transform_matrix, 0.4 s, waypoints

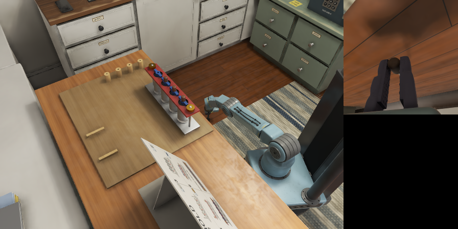R 294 -657 88, 2 -28 -96, 100 5 0, 14. Camera 640 693 1703, -4 -64 -76, -100 7 -2
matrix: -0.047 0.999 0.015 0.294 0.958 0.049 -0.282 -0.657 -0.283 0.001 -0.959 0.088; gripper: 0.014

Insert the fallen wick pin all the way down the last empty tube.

matrix: -0.047 0.999 0.016 0.294 0.958 0.050 -0.282 -0.656 -0.283 0.003 -0.959 0.195; gripper: 0.008
